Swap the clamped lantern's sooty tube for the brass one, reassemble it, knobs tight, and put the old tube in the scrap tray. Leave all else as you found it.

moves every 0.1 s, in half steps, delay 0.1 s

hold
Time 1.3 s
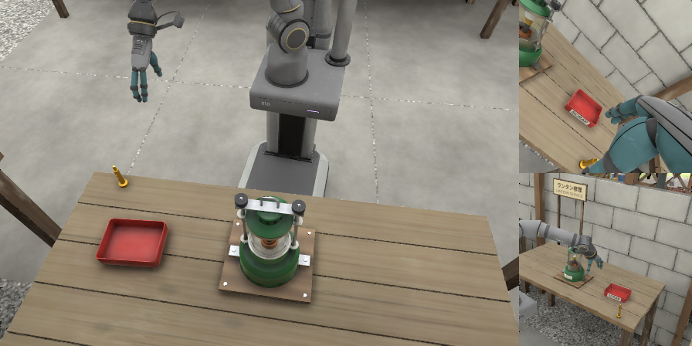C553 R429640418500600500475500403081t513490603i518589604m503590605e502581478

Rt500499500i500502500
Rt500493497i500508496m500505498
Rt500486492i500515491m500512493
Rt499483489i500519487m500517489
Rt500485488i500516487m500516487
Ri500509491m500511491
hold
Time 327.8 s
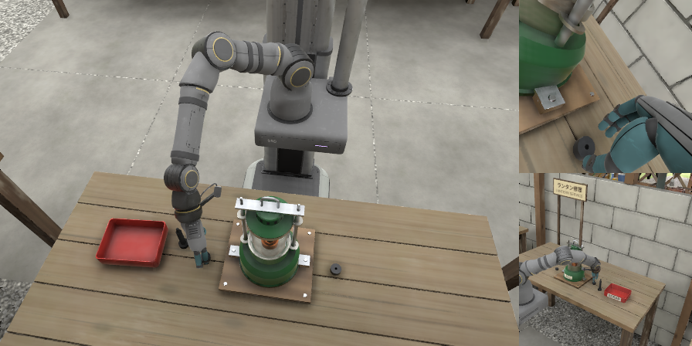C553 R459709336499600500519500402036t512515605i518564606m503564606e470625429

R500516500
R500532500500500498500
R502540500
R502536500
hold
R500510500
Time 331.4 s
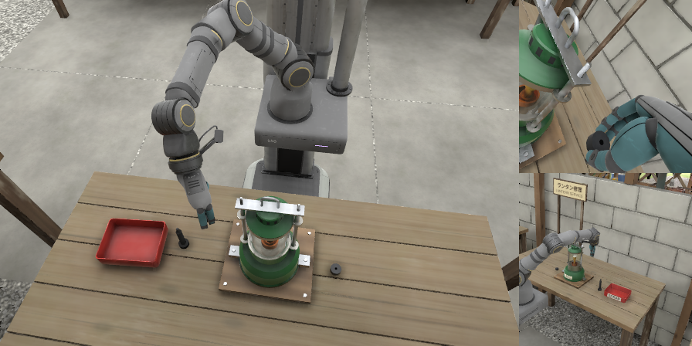C553 R471654336500600500532500405021t513521604i518555605m503555605e483606435

R578406504500474500500
R576432506500474500500
R558468505500480500500
R537498504
R516512501502494500500
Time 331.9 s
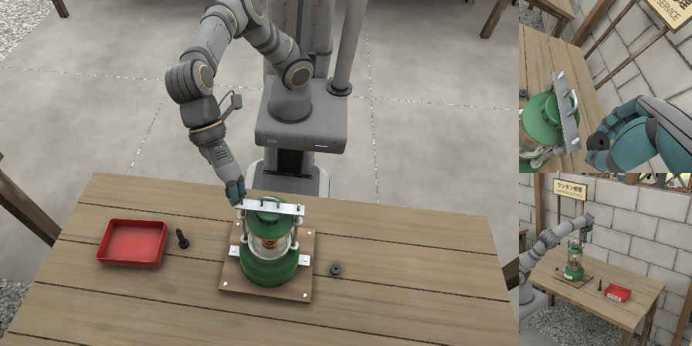C553 R486639337500600499548500412021t513521604i518555605m503555605e487603435

R506510501
R500504500500498498500
hold
hold
hold
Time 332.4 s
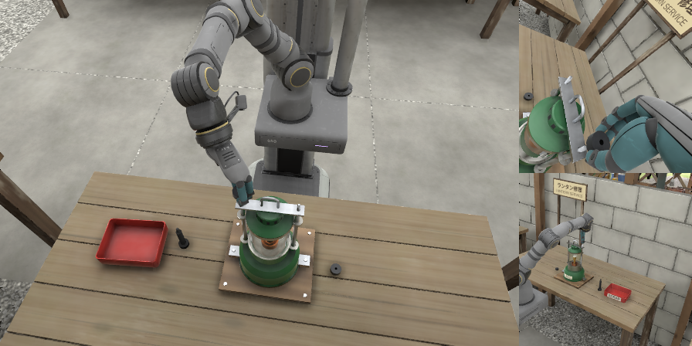C553 R487640337501600500549499413021t513521604i518555605m503555605e487604435

R502508500
R502514502502500498500
R502518502
R500516500
R500512500
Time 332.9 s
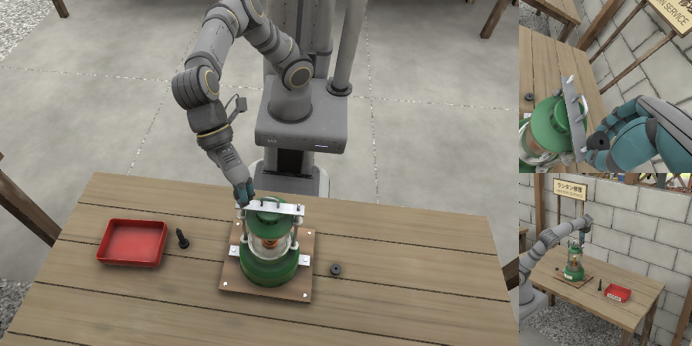C553 R488642338502600500549499413021t513521604i518555605m503555605e487604435

hold
hold
hold
R500504500500500498500
R500510500
R500516500
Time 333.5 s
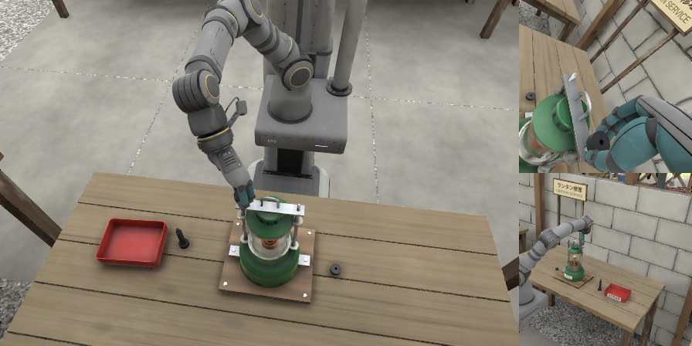C553 R488644338502600500549499413021t513521604i518555605m503555605e486604435

R500518500500500498500
hold
hold
hold
hold
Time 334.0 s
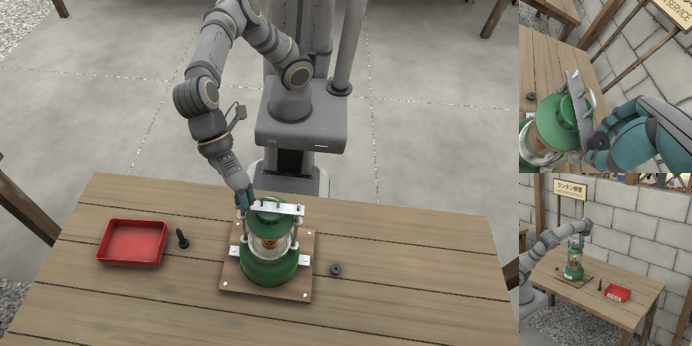C553 R488647338503600500549498413021t513521604i518554605m503555605e486604436

R500500498501524504500t501515496i499491498m500496499
R500500498501550506500t501517495i499489497m500495498
R500500500501584508500
R500500498501608504500t502518495
R498500498500624502500
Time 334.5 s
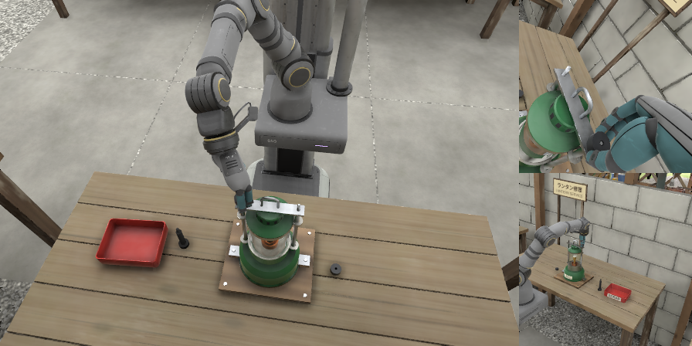C553 R488647338500600501520501402020t512522604i518554605m503554605e498596440

R498500498498628500500
R498500500498630500500
R498498500498630500500
R498498498500632502500
R498500498500632502500e493532418
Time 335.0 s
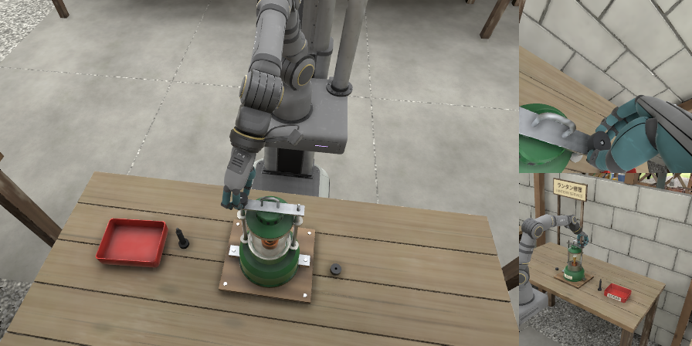C553 R488647337501600500433501426020t512523604i518554605m503555605e510594435

R498500498501632504500
R498500500501630504500
R498500500501624504500
R498500502500614502500
R500500502502592502500
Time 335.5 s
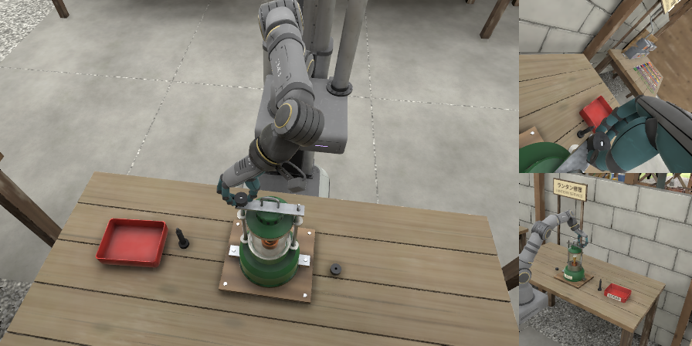C553 R487647337500600499400500510020t511522604i518554605m503555605e510606414

R500500502502566500500t503512497i499492498m501495499
R500500502502540500500t501504499i500497499m500498499
R500500502502516500500t500499500i500501500m500500499
R500500502502482500500t500499500m500501500
R500500500502450500500t500498500i500501500m500502500
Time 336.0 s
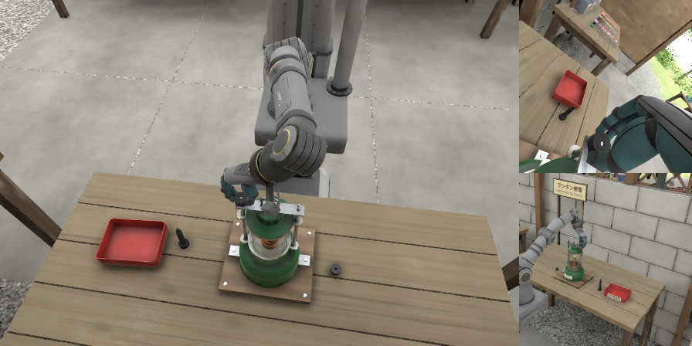C553 R487647337499600500411500546022t511521604i518556606m503557605e512615405

R500500502500414498500t500497500i500502500m500502500e479420586
R500500502500388498500t500495500i500506500m500505500
R502498502500372500500t501495500m500504500
R502498502500366500500
R502500502500364500500t501500500
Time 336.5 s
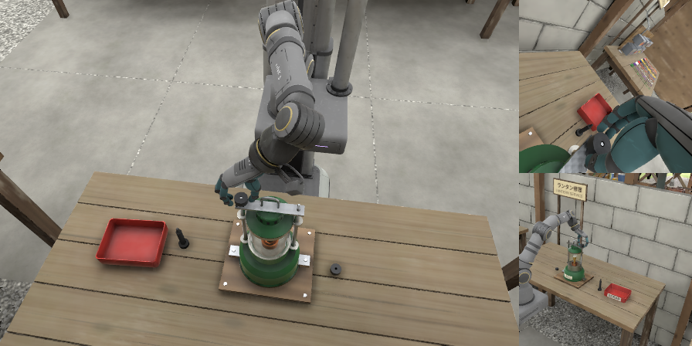C553 R487647337500600500403500477033t511516604i518561606m503561605e509598427

R500500502500364500500t501501500
R500498502500364500500
R498498500498364500500e469492545
R498498498498364498500
R496496499498364498500
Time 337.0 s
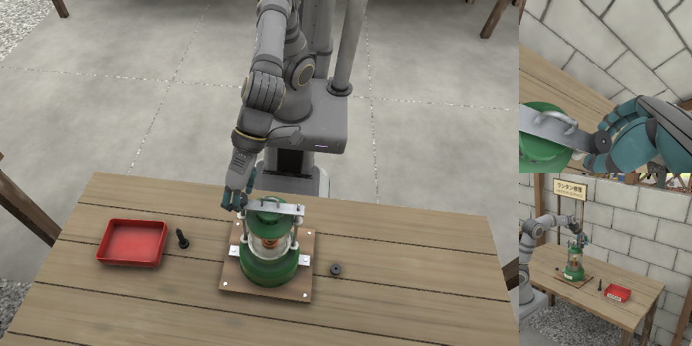C553 R488647338499600502466502406033t512516604i518562606m503562605e506594440

R495494497497364496500
R498494498497362496500
R496494499497362496500
R496496501499364496500t500503500i500496500m500497500
R496500501499370496500t500505500i500493500m500495500
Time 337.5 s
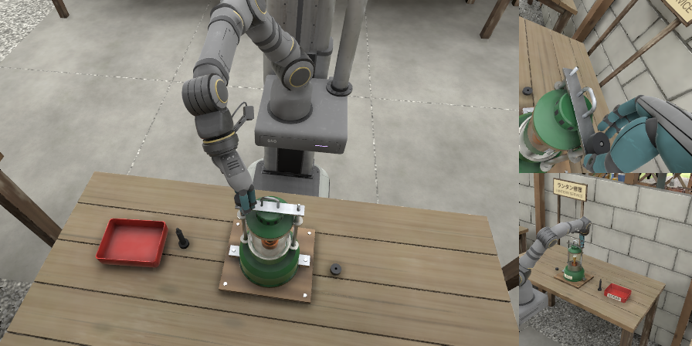C553 R488646338499600500561501421033t512517604i518562606m503562605e483608431

R496504501502382498500m500495500
R498506500502406498500t500504500i500494500m500495500
R500506502502432500500t500499500i500498499
R500504502502462500500t500506499i499494498m500499499
Rt501512497i499491497m500498499
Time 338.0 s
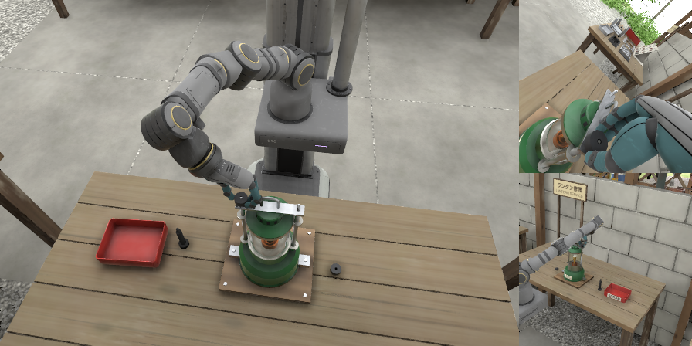C553 R488647338500600499598500482024t513519605i518556606m503555605e489626407

Rt501515496i499490497m500498498
Rt501508498i500493498m500500499
Rt501506499i500494499
Rt501508498i500493498
R500498500500510500500t502513497i500489497m500497500
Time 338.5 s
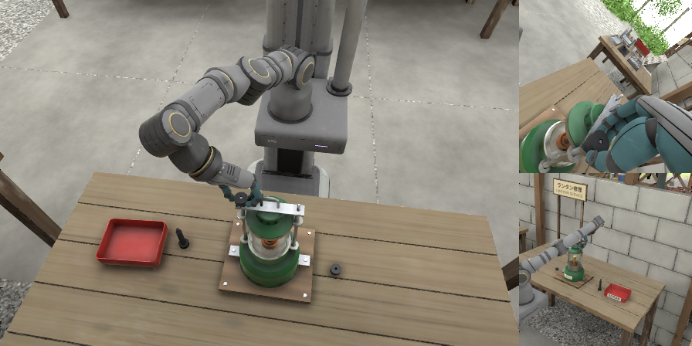C553 R488647338500600500599500486021t512521604i518555605m503555604e490628405

R500498500500528500500t502509498i500492498m500499500
R500498500500548500500
R500498502500578500500t502512497i499491498m500499500e447424614
R502498502500604500500t502515496i499489497m500498499
R502500502498624500500t502517495i499488496m500497499
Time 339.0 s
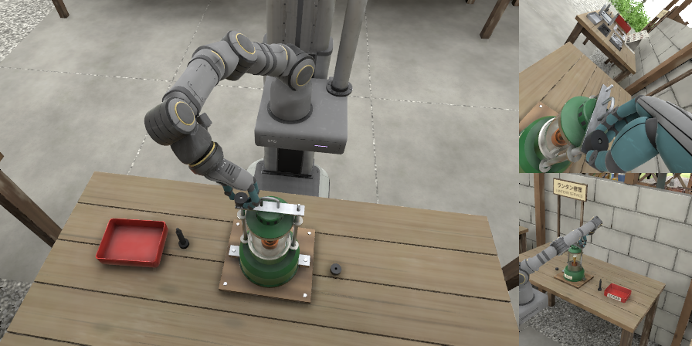C553 R488647338500600501585501448021t512522604i518555606m503554604e481615423

R502500502498632500500t503519494i499486495m501496499
R502502500498636500500t504521493i499485495m501496499
R502502500500636500500t505522492i499485494m501495498
R502502500500636500500
R502500498498636500500
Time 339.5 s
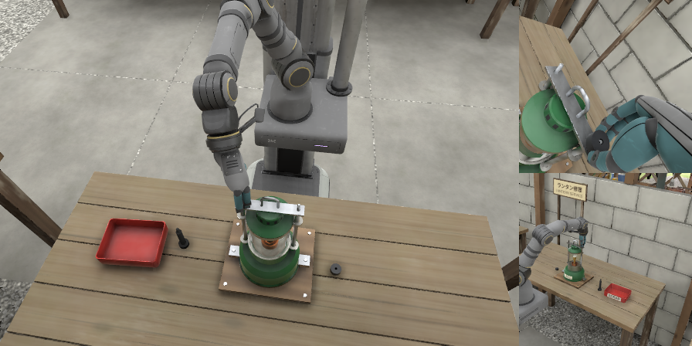C553 R488647338500600501503501400019t511522604i518554605m504554604e499596440

R502498498498636500500
R502498498498636500500
R502498498498636502500t506521493i499484495
R501498496499636504500
R499498496499638504500
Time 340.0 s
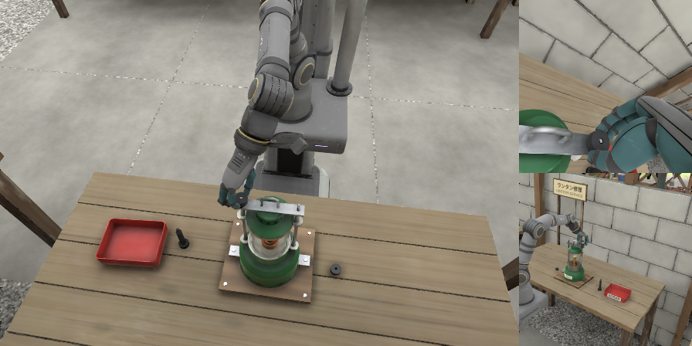C553 R487647338502600501418502442019t511523604i519555605m504554604e510595433

R499498496501636504500e496562385
R499500496501632504500t507522492m500495498
R499500496503622504500
R501500496502598502500
R501500496502572502500t506519495i498488496m500496499
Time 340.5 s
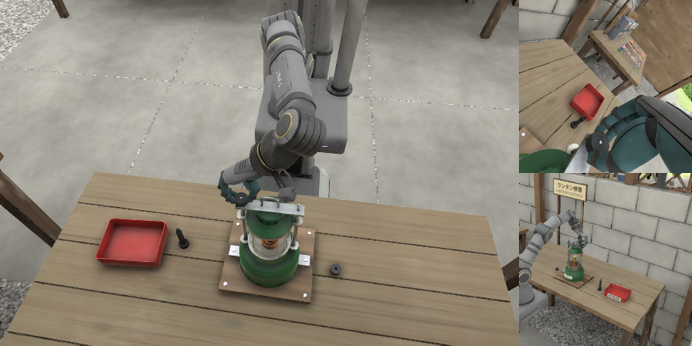C553 R487647338501600500404501529019t511522604i519554605m504554604e511610410

R500500498500542502500t503507499i499495499m500499500
Rt500499500i501500500m501500500
R500500498500486500500t500499500i501501500m500501500
R502500498502454500500t501499500i501502500m500502500
R502498498502418500500t501498500i500502500m500502500
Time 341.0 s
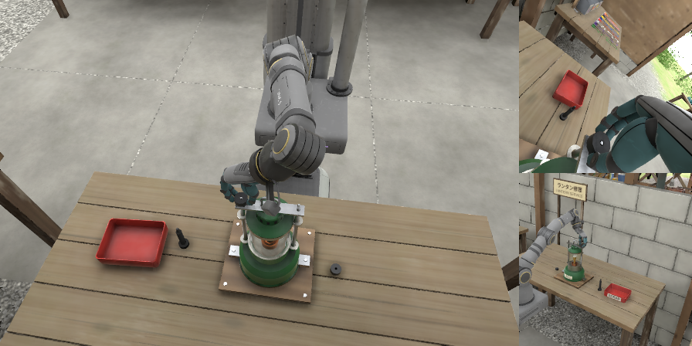C553 R487647337500600500407500537024t510520604i519556606m504556604e511612408

R502498500502390500500t501496500i500505500m500504500
R502498502500372500500t501496500i499505500m500506500e485416620
R502500502500366500500t502498500
R502500502500364500500m500502501
R502502502500364500500
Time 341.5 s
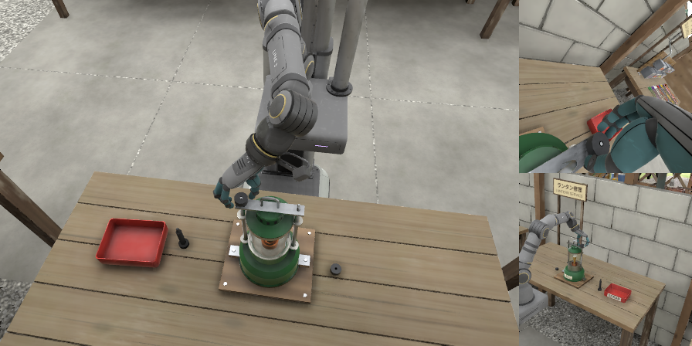C553 R488647337500600501412501452033t512516604i518561606m504562605e509596430

R502500502498364500500
R500500500498364498500t500501500
R498498498498364498500e443506525
R497496496498364498500
R497496496498362498500
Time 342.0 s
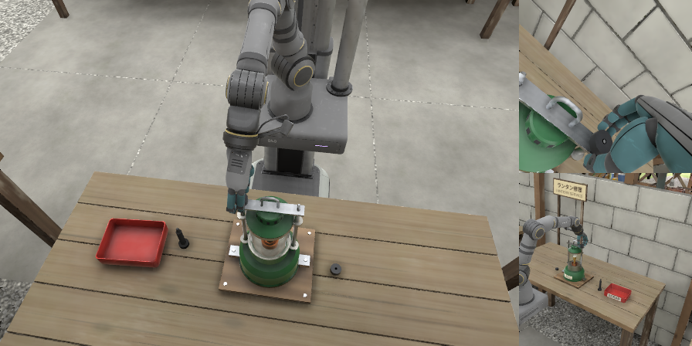C553 R488648338499600502493502400032t512517604i518561606m504562605e502595440

R498494498497362496500
R498496500497362496500
R496496501499362496500t500501501i500497500m500497500
R496500499499368496500t500504501i500494500m500495500
R496502499502380498500t500505500i500494500m500495500
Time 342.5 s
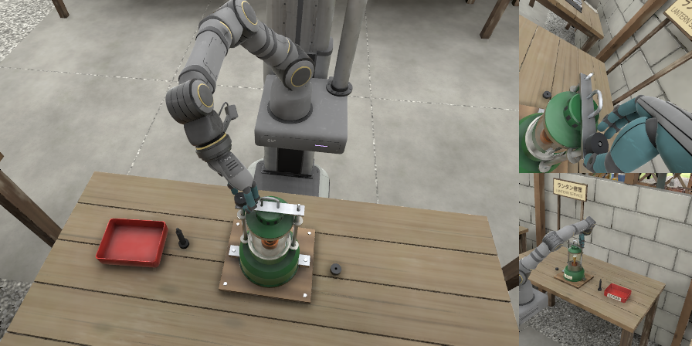C553 R488646338499600500580500440029t513518605i518559606m504559605e482612426

R498506500502404498500t500506500i500494500m500495500
R500506502502430500500t500504499i500497499m500499499
R501506504502458500500t501512497i499491497m500497498
Rt502520493i499486495m500495498
Rt502523492i499484494m500494498
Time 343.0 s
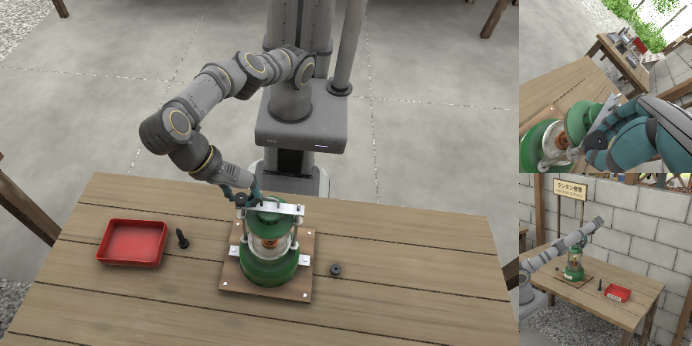C553 R488647338500600499599500485020t512523604i517556605m504554604e489627406

Rt503523492i500483494m500494498
hold
hold
R500500500500520500500
R500500500500538500500
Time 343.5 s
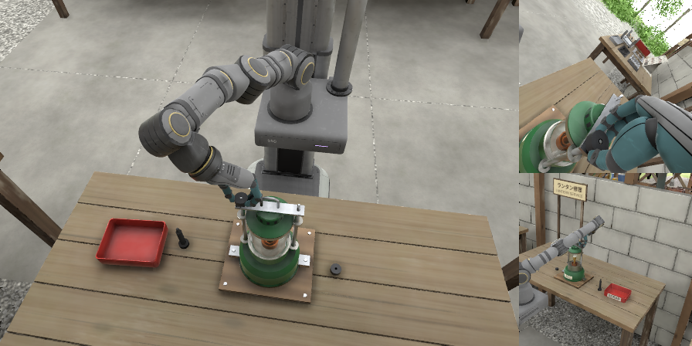C553 R488647338500600500599500484018t511523604i519555605m503553604e489626407

R500500502500566500500
R502500502500594500500e459416624
R502500502500618500500
R502500502500632500500t506523492
R502502500500636498500
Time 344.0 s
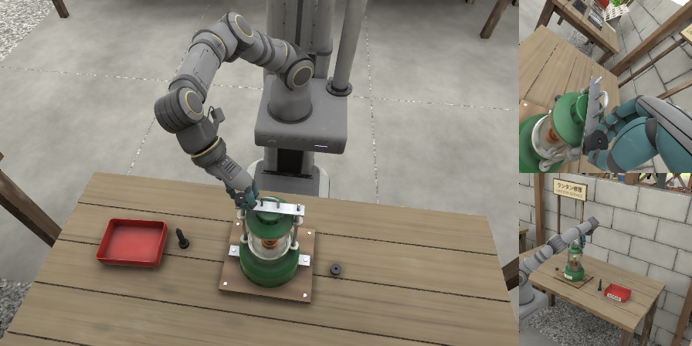C553 R488647338499600500568501426018t510523604i519554605m503553604e483609431

R502502500500638498500
R502502500498638498500
R502502500498638500500t508523491
R502502500498638500500
R502500498498638500500
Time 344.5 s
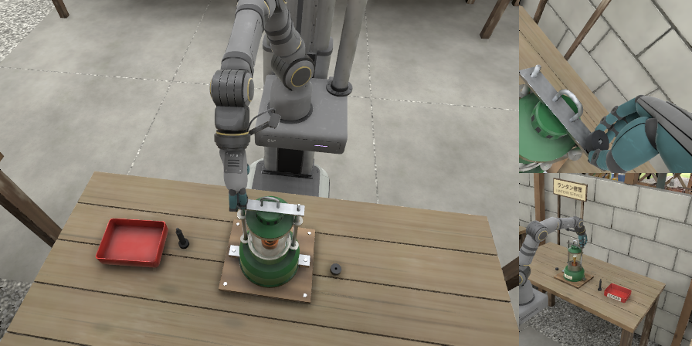C553 R487647338500600502475502403018t510523604i519555605m503553604e506594440

R502500498496638501500
R501500496496638503500
R501500496497640505500
R499500494499640504500
R499500494499636504500e500568383
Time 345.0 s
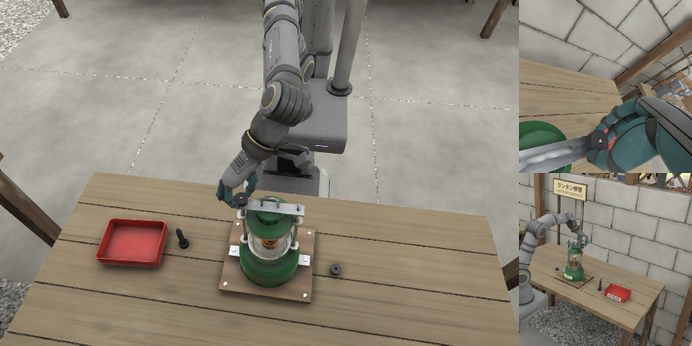C553 R488647338501600501405501469018t511523604i519555605m503553604e510598427

R499500496498628502500t508523492i498483494
R499500496498612502500
R499500496500586502500
R499502496500558502500t505513496i498491497m500497499
R497502496500532502500t500501500i500499500m500499500
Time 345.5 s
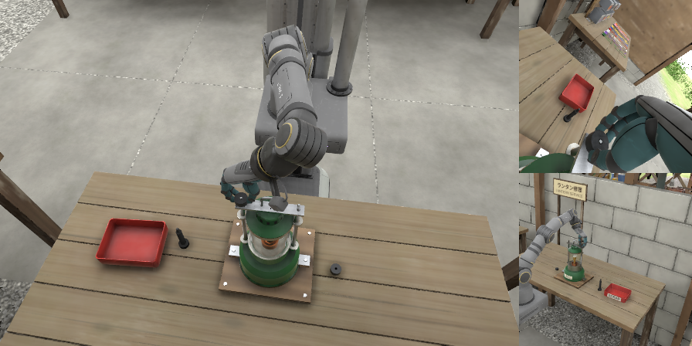C553 R488647338500600500408500538018t511523604i519555605m503554604e511611409

R497500496500504500500t500499500i500501500m500501500
R497500496500472500500t500498500i501501500m500501500
R500500498500436500500t501498500i500501500m500502500
R500500500498404500500t501497500i500502500m500502500
R500500500498380500500t502495500i500505500m501505500e482410618
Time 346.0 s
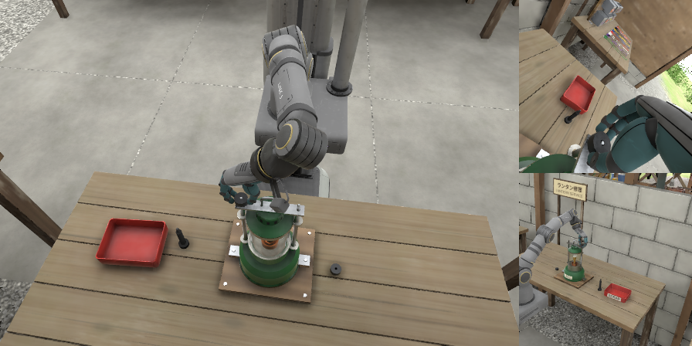C553 R487647337500600500401500517025t510520604i519557605m503557605e511607413

R500500502500368500500t502496500i499504500m501506500
R502498502500364500500t502498500m500504500
R502498502500364500500
R502498502500364498500
R500498500498364498500
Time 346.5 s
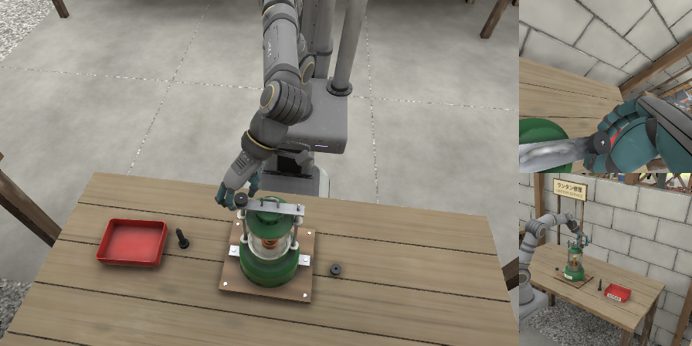C553 R488647338500600502431501427032t513517604i518561605m503562605e509594436

R498498500498366498500
R496498499496366499500e426516516
R496496499498364498500
R496494499497364496500
R496492499497362496500
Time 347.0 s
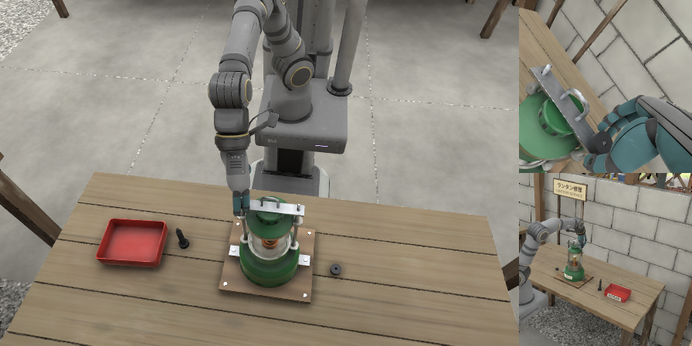C553 R488647338498600502523502403032t513517604i518561605m503562605e495598439

R496496499497362496500
R496498499499366496500t500504501i500494500m500496501
R496502501500374498500t500505501m500491501
R496504501502392498500i500494500m500495500
R498504500502416500500t500499500i500495500m500494500
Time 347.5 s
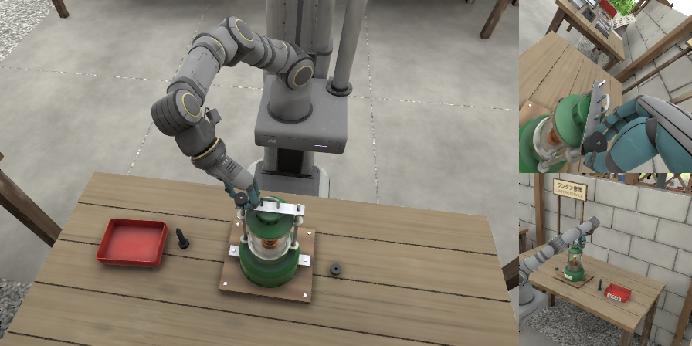C553 R488646338500600499592500462024t513520605i518556606m503556606e482619418

R500504502502444500500t500506498i500496499m500499499
Rt501515495i499490496m501497498
Rt502524492i499485494m501495497
Rt503523492i499484494
Rm500494498
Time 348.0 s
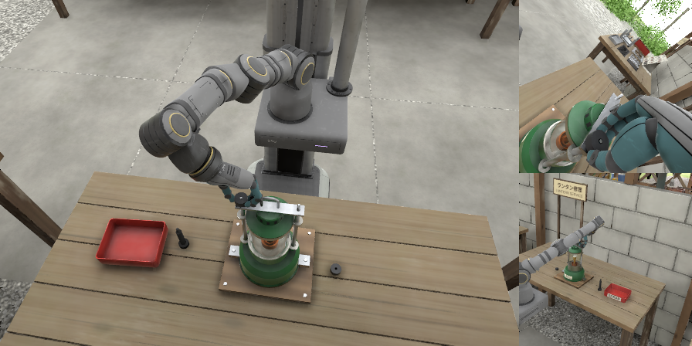C553 R488647338500600500599500486019t511523604i518555605m504554604e490627406

hold
R500498502500502500500i499483495
R500498500500518500500
R500498500500538500500
R500498500500564500500
R500498500500594500500e459416624
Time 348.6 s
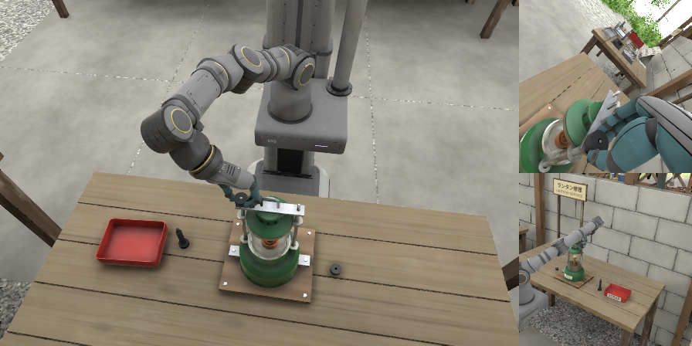C553 R488647338500600500596500473019t511523604i517555606m503553604e486624411

R502500502500618500500
R502500502500630500500
R502500502498634500500
R502500500498636500500
R502502500498638500500t506523492i500484494
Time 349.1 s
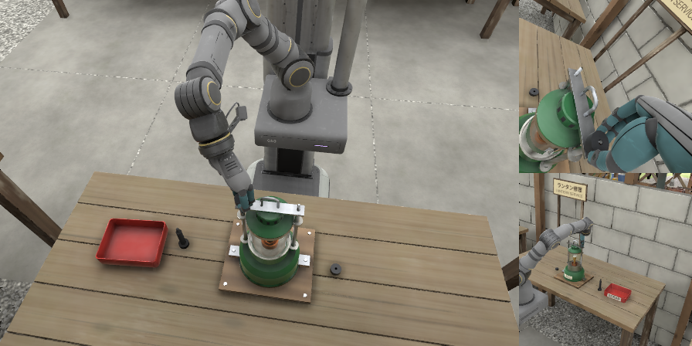C553 R488647338499600501533501406019t510522604i517554605m503553604e491600438

R500502500500638500500
R500500500498636500500
R502500500498636500500
R502498498498636500500
R502498498498638502500
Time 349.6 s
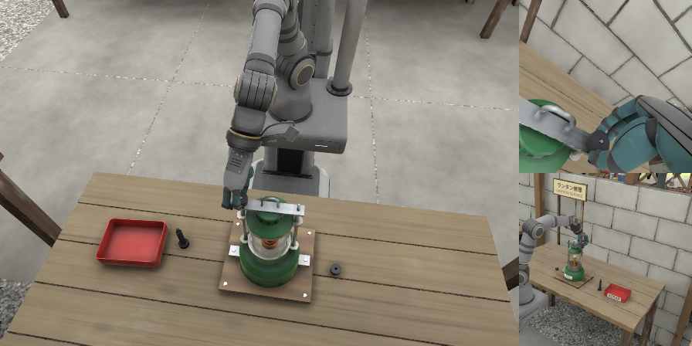C553 R488647338501600501439502421018t510523604i518555605m503553604e509594437

R499498496499638504500t508522493
R499500496499638504500
R499500496499636504500e500570383
R501500496501628504500
R499500496500612502500
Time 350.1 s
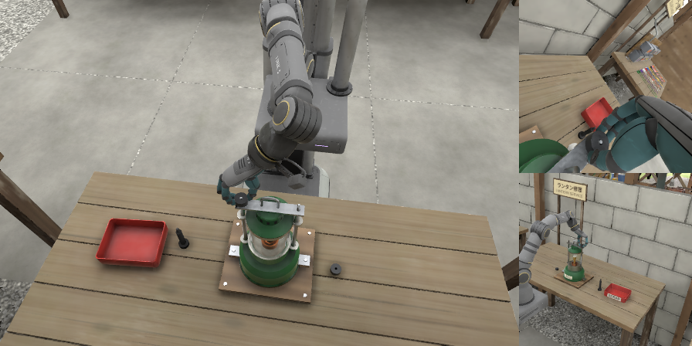C553 R487647338501600500400501507019t511522604i518554605m503553604e510604417

R501500496500586502500
R500500498500556502500t505513497i500491498m500497499
R500500498500532502500t501501500i500499500m500499500
R499500496500504500500t500499500i500501500m500501500
R499500496502472500500t501498500i500501500m500501500
